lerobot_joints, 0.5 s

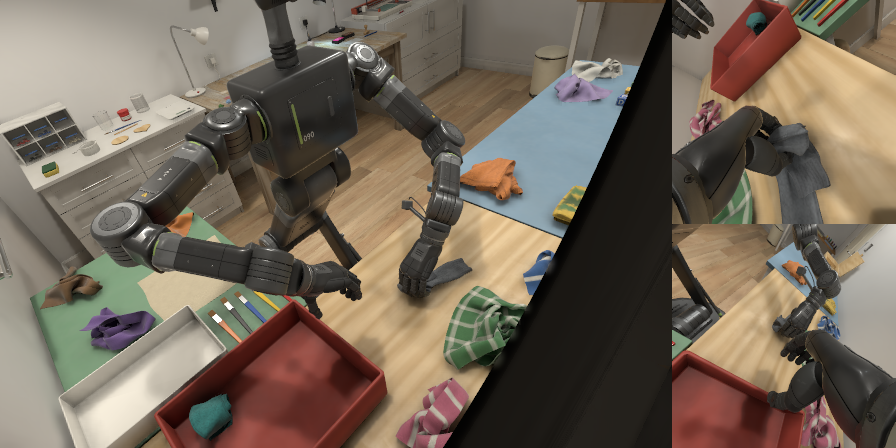R joints 74 72 -81 101 118 -68 -69, 389 -296 979, 1 0 -100, 0 100 0, 60, tips 15 9 124, 21 84 125, 4 84 125, -13 85 122, -28 87 109. L joints 47 15 -66 82 69 -65 -39, 410 -52 825, 0 5 -100, 4 100 5, 12, tips 16 -38 122, 20 -64 125, 4 -66 125, -13 -62 122, -28 -65 109. Torso joints 357. Base. Camera 843 -561 1619, -63 44 -64, 68 72 -17
{"right_j1.pos": 74.3, "right_j2.pos": 71.9, "right_j3.pos": -81.4, "right_j4.pos": 101.4, "right_j5.pos": 117.8, "right_j6.pos": -67.7, "right_j7.pos": -69.1, "right_grip.pos": 63, "right_thumb_x.pos": 14.6, "right_thumb_y.pos": 8.9, "right_thumb_z.pos": 123.9, "right_index_x.pos": 21.0, "right_index_y.pos": 83.8, "right_index_z.pos": 125.4, "right_middle_x.pos": 3.8, "right_middle_y.pos": 84.1, "right_middle_z.pos": 125.1, "right_ring_x.pos": -12.6, "right_ring_y.pos": 84.6, "right_ring_z.pos": 121.8, "right_little_x.pos": -27.6, "right_little_y.pos": 86.9, "right_little_z.pos": 109.0, "left_j1.pos": 47.3, "left_j2.pos": 15.0, "left_j3.pos": -66.1, "left_j4.pos": 82.3, "left_j5.pos": 68.7, "left_j6.pos": -65.1, "left_j7.pos": -39.4, "left_grip.pos": 12, "left_thumb_x.pos": 16.0, "left_thumb_y.pos": -37.8, "left_thumb_z.pos": 122.4, "left_index_x.pos": 20.5, "left_index_y.pos": -63.7, "left_index_z.pos": 124.8, "left_middle_x.pos": 4.4, "left_middle_y.pos": -65.6, "left_middle_z.pos": 124.7, "left_ring_x.pos": -12.5, "left_ring_y.pos": -62.2, "left_ring_z.pos": 121.8, "left_little_x.pos": -27.8, "left_little_y.pos": -64.6, "left_little_z.pos": 109.3, "t1.pos": 357.2, "forward.pos": 0.0, "left.pos": 0.0, "turn_left.pos": 0.0}

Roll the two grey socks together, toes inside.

{"right_j1.pos": 74.3, "right_j2.pos": 71.9, "right_j3.pos": -81.3, "right_j4.pos": 101.4, "right_j5.pos": 117.8, "right_j6.pos": -67.8, "right_j7.pos": -69.1, "right_grip.pos": 63, "right_thumb_x.pos": 14.6, "right_thumb_y.pos": 9.0, "right_thumb_z.pos": 123.9, "right_index_x.pos": 20.6, "right_index_y.pos": 84.8, "right_index_z.pos": 125.3, "right_middle_x.pos": 3.9, "right_middle_y.pos": 84.2, "right_middle_z.pos": 125.1, "right_ring_x.pos": -12.5, "right_ring_y.pos": 84.8, "right_ring_z.pos": 121.8, "right_little_x.pos": -27.4, "right_little_y.pos": 86.6, "right_little_z.pos": 108.8, "left_j1.pos": 40.1, "left_j2.pos": 19.6, "left_j3.pos": -57.5, "left_j4.pos": 81.5, "left_j5.pos": 86.1, "left_j6.pos": -57.1, "left_j7.pos": -59.1, "left_grip.pos": 15, "left_thumb_x.pos": 15.3, "left_thumb_y.pos": -34.9, "left_thumb_z.pos": 123.4, "left_index_x.pos": 21.5, "left_index_y.pos": -63.7, "left_index_z.pos": 124.7, "left_middle_x.pos": 4.5, "left_middle_y.pos": -64.6, "left_middle_z.pos": 124.5, "left_ring_x.pos": -12.5, "left_ring_y.pos": -61.0, "left_ring_z.pos": 121.8, "left_little_x.pos": -27.8, "left_little_y.pos": -63.3, "left_little_z.pos": 109.3, "t1.pos": 356.7, "forward.pos": -0.1, "left.pos": 0.0, "turn_left.pos": 0.0}
